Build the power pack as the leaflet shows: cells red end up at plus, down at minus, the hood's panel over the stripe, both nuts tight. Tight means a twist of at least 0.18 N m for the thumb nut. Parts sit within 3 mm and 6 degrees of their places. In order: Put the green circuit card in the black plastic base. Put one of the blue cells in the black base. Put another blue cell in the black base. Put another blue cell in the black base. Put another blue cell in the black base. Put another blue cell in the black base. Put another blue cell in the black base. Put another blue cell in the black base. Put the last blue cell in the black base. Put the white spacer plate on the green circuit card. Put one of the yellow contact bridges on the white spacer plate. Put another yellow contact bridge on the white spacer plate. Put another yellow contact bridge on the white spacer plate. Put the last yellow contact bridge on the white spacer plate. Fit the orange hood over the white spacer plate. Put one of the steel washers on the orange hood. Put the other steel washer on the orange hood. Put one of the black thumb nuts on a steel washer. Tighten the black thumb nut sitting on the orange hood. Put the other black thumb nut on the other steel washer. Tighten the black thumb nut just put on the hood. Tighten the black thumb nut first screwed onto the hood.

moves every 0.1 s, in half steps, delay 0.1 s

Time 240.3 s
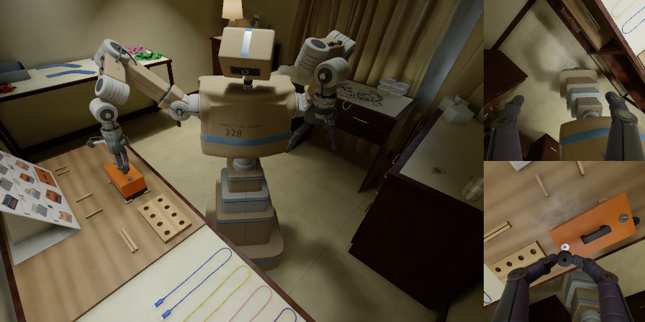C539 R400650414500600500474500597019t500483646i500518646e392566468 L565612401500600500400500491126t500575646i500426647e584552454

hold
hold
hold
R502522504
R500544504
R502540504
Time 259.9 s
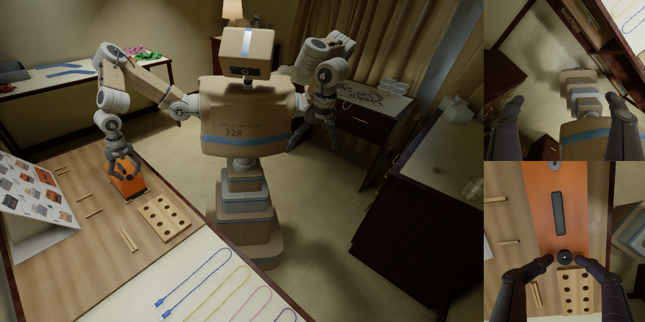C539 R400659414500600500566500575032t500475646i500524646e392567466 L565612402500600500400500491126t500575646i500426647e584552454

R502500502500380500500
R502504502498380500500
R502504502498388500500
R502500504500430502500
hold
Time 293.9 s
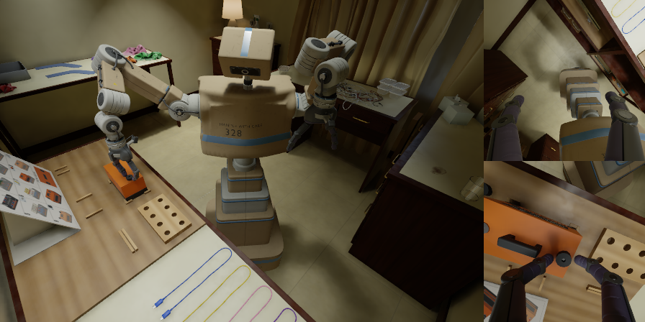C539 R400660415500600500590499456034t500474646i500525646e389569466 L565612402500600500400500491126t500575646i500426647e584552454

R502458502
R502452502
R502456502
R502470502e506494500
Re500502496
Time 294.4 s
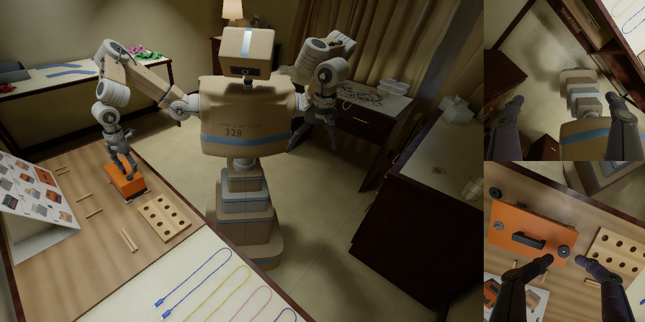C539 R400651415500600499590500456033t500475646i500525647e392565469 L565612402500600500400500491126t500575646i500426647e584552454

hold
hold
B500500499
B497497489
B492493472
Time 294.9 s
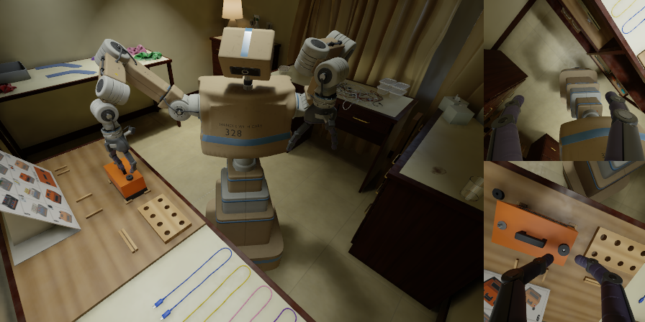C539 R400650415500600500590500456033t500475646i500525647e392566471 L565612401500600500400500491126t500575646i500426647e583552453

B488490456
B486489449
B486490452
B489492465
B495496483
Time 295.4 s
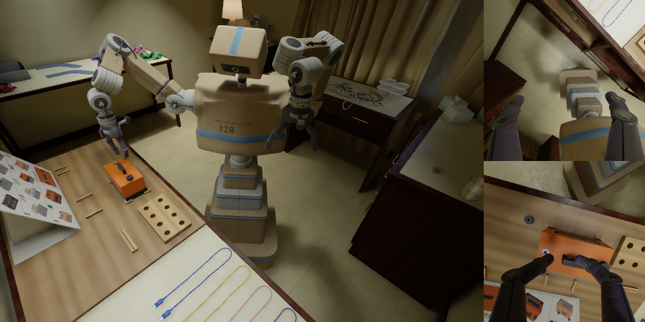C539 R384650440501600499582499443033t500475646i500525647e385566497 L544611401500600500400500507126t500575646i500426647e571552449

hold
hold
hold
hold
hold
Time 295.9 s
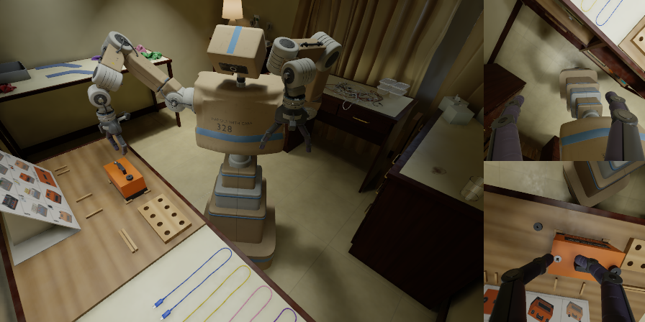C539 R383650443500600500581500441033t500475646i500524647e385566498 L543612401500600500400500509126t500575646i500426647e571552449

hold
hold
R490490521500482500500t500498501i500502500
R479488543500462500500
R472508554500442500500t500499500
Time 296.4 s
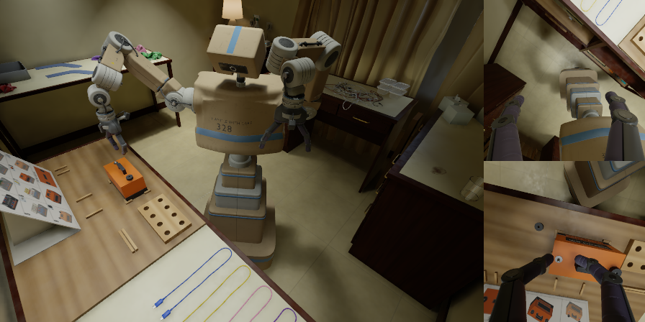C539 R381649445501600500586499449034t500474646i500525647e385566502 L543612401500600500400500509126t500575646i500426647e571552449

R470536558500430502500
R470554554502424502500
R474562548502422502500
R481568539500422502500
R488572527500426502500
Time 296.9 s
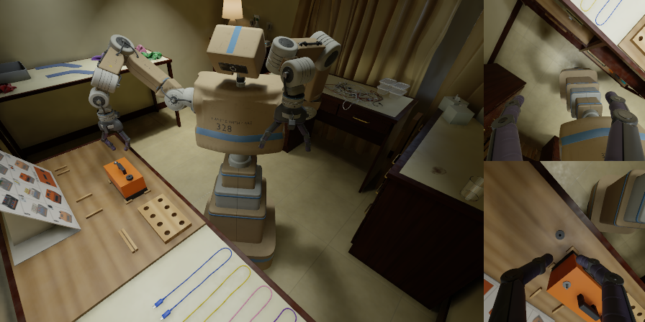C539 R373662459501600500599499511036t500474646i500526647e380574511 L543612401500600500400500509126t500575646i500426647e571552449

R497562516500450502500
R500546506500476502500
R502524504
R502506502500498502500
hold
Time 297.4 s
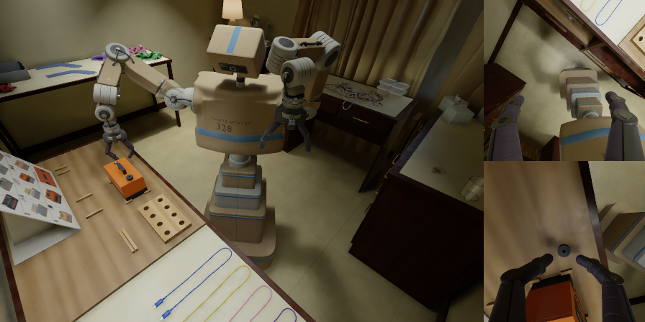C539 R372675461500600500591500542036t500474646i500526647e376579510 L543612401500600500400500509126t500575646i500426647e571552449

hold
hold
R502510502
R500524500
R500528500
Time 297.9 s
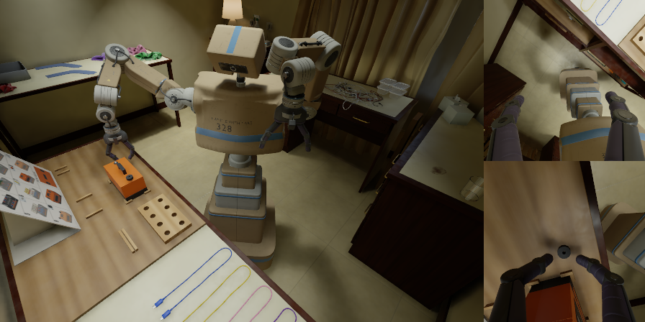C539 R371679461500600500591500542036t500474646i500526647e375580509 L543612401500600500400500509126t500575646i500426647e571552449

R502526502
R502518502
R502512502
hold
hold
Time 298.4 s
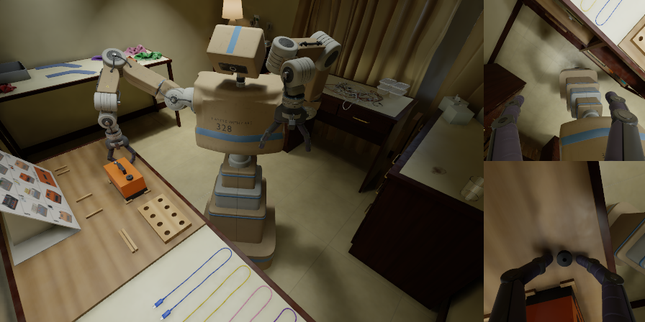C539 R371683461500600500591500542036t500474646i500526647e373583507 L543612401500600500400500509126t500575646i500426647e571552449

hold
Rt500505500i500494500
hold
hold
Rt500505500i500494500
Ri500494500
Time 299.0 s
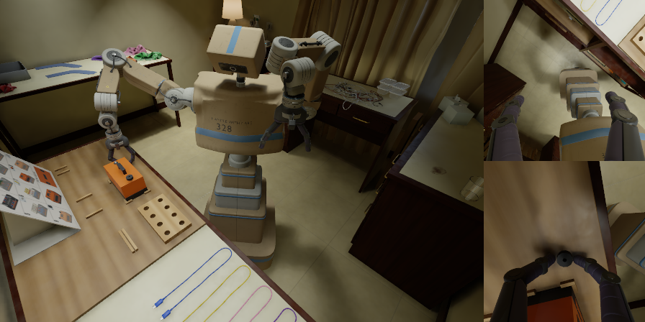C539 R371683461500600500591500542026t500478646i500521647e373583507 L543612401500600500400500509126t500575646i500426647e571552449

Rt500505500i500494500
Rt500502499i500495498
Rt500506498i500490496
Rt500510496i500484493
Rt500511496
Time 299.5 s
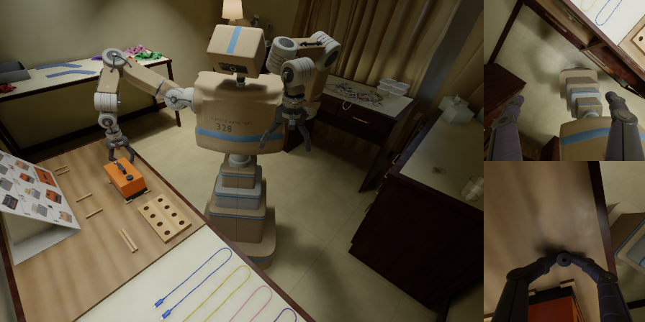C539 R371683461500600500591500542021t500480646i500518647e373583507 L543612401500600500400500509126t500575646i500426647e571552449

R504490502t500512496i500484494
R504476502
R502454500
R502432502
R502430502
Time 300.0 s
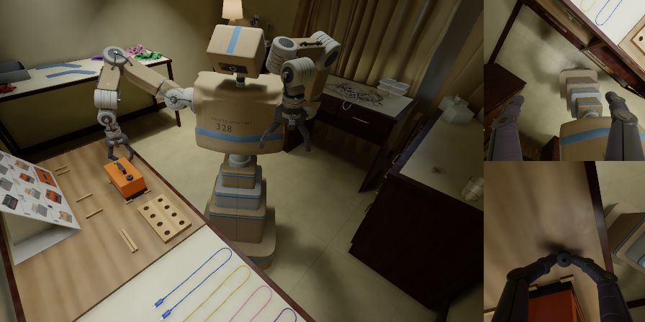C539 R371676461500600500591500542019t500482646i500517646e376578510 L543612401500600500400500509126t500575646i500426647e571552449

R504450502
R502470502
hold
hold
hold
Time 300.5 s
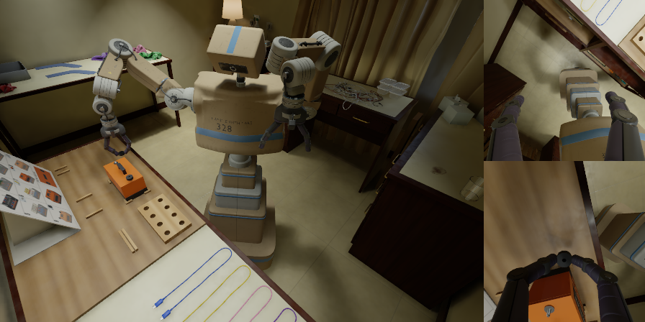C539 R371667461500600500591500542019t500482646i500517646e379575511 L543612401500600500400500509126t500575646i500426647e571552449

hold
R502488496500468500500
R505478490500438500500e509482485
R505474486500426500500
R505476486500424500500
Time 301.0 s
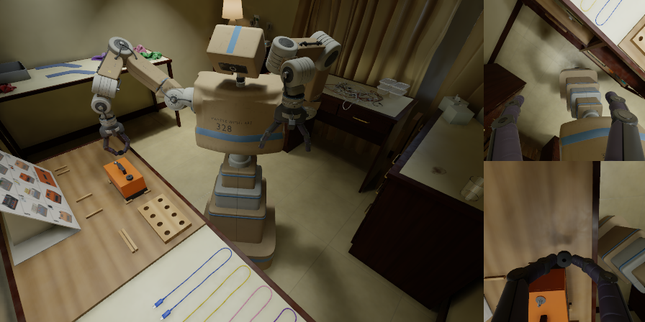C539 R372664458500600500565500576019t500482646i500517646e381572509 L543612401500600500400500509126t500575646i500426647e571552449

R505476486500424500500
R505476486500424500500
R505476484500424500500
R505478484498426500500e503494486
R505478484498426500500e497502490
